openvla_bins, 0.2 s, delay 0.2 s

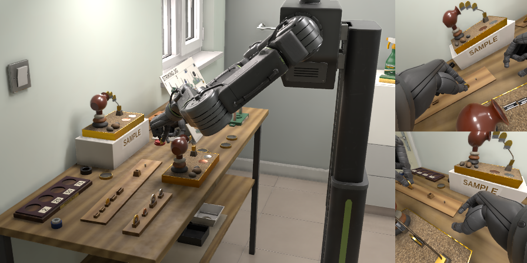R -87 34 1816, -9 95 -29, -99 -5 14, 14, tips 13 20 104, 13 58 105, 5 36 62, -8 34 55, -18 33 50. L -119 24 1675, 1 85 53, 97 12 -22, 0, tips 13 -35 105, 15 -45 106, 6 -37 52, -8 -36 47, -18 -35 42. Base. Camera 721, 0 -94 -34

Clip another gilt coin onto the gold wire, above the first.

128 128 128 128 128 128 45 128 128 128 128 128 128 128 128 128 128 128 128 128 128 128 151 122 136 129 126 127 1 128 128 128 128 128 128 128 128 128 128 128 128 128 128 128 128 128 128
